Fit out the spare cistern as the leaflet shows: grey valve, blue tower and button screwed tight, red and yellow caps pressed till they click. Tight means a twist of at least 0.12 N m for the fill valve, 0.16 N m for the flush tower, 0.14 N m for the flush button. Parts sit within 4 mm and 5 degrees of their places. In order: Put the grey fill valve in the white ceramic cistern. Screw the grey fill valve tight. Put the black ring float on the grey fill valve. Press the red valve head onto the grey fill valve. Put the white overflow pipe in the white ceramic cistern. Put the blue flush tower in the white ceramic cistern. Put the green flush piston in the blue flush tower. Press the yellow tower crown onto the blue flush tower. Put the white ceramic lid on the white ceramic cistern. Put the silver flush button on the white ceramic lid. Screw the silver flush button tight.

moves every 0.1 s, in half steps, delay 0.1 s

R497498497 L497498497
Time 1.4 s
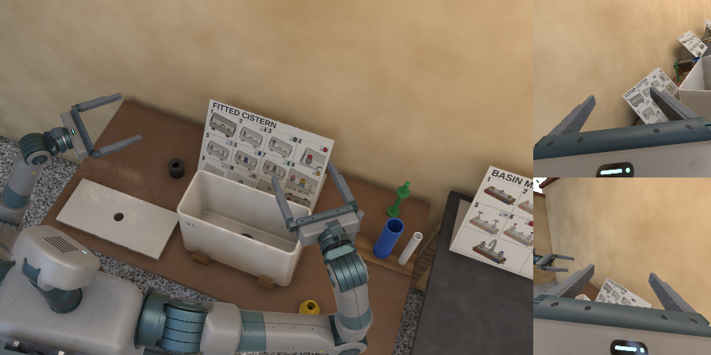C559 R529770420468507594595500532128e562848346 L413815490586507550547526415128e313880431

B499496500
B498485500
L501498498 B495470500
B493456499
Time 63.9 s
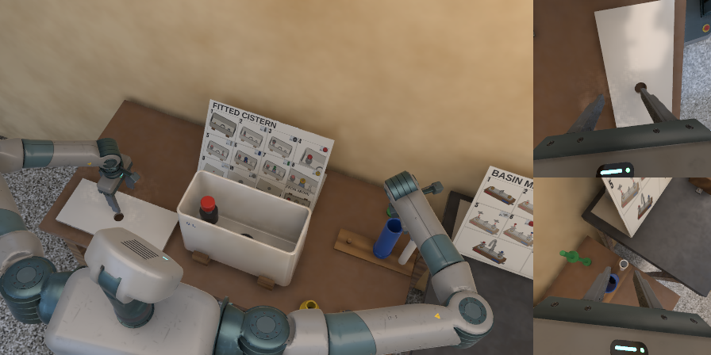C559 R617850424537593504507502400053e613783338 L396897468500600500465500406085e329790432

hold
hold
hold
hold
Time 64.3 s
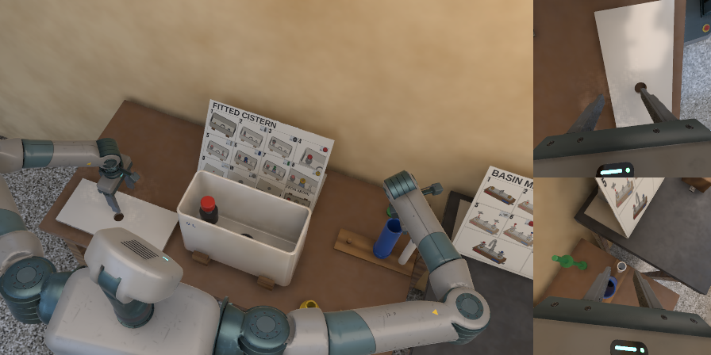C559 R618852423539592501503500400053e612784339 L396897468500600500465500406085e329790432

hold
R496498499
R494498500
hold
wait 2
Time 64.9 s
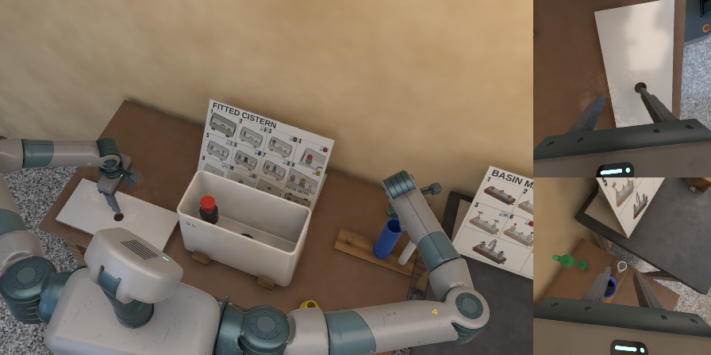C559 R618852423539592501503500400053e612784340 L396897468500600500465500406085e329790432

hold
R509518498
R519542499
R529566500
R531576501
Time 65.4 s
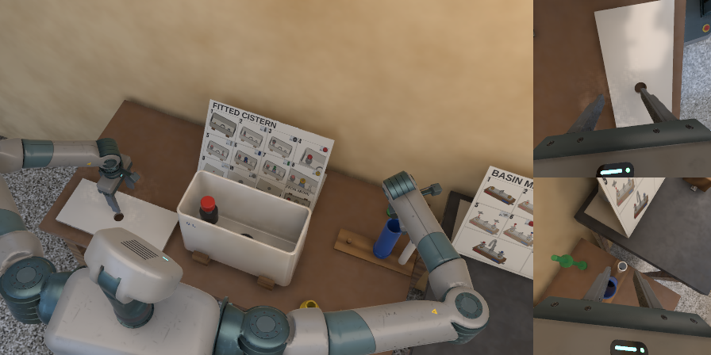C559 R619855424539592501503500400053e612785340 L396897468500600500465500406085e329790432

R532574499
R527564499
R518542497
hold
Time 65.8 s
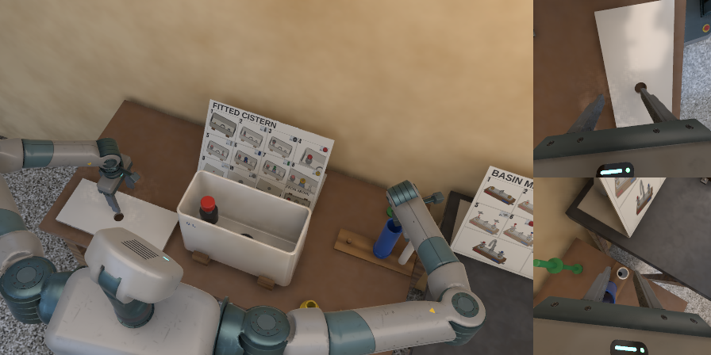C559 R624866424539592501503500400053e612788340 L396897468500600500465500406085e329790432

R502506499
R501500498500500500460
R501498498500500500460
R499498498500500500468
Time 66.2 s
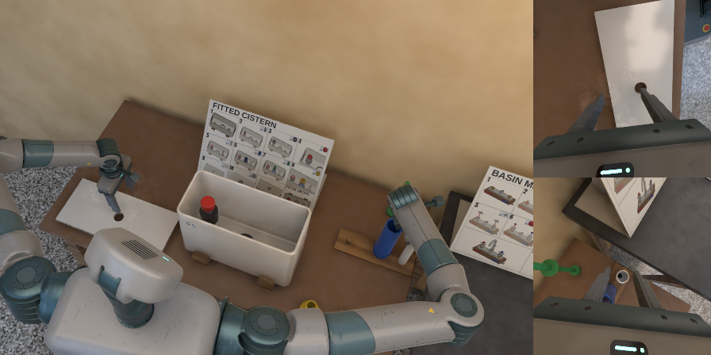C559 R625869424539592501503500400044e611789340 L396897468500600500465500406085e329790432

hold
hold
hold
R498472499
R498442499500498500500e504476501
